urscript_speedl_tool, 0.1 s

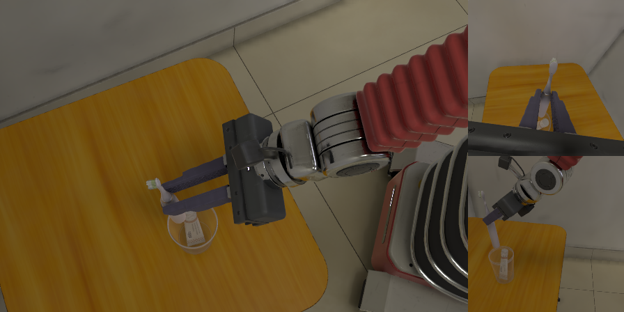R -61 660 189, -75 66 -7, -12 -3 99, 21. Camera 1388, 3 93 36, 100 -4 0

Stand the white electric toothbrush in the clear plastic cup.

speedl(in_tool([-0.020, -0.007, 0.018, -0.02, 0.02, -0.03]), a=5)
rq_move(254)
